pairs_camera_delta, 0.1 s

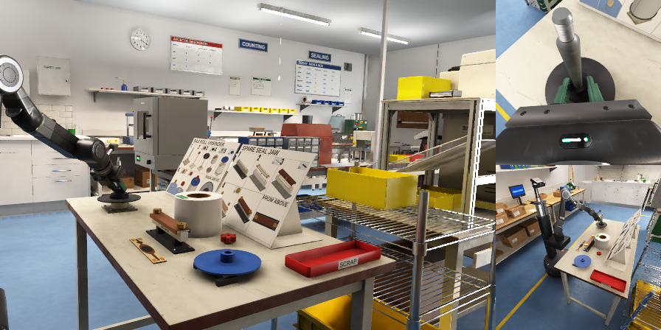R -495 90 1449, 16 63 76, 97 5 -25, 31. Base. Camera 350, 3 -99 -11

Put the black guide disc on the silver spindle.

position x=+0 y=+3 z=+0 grip=-31 | base forward=+0 left=+0 turn_left=+0.0
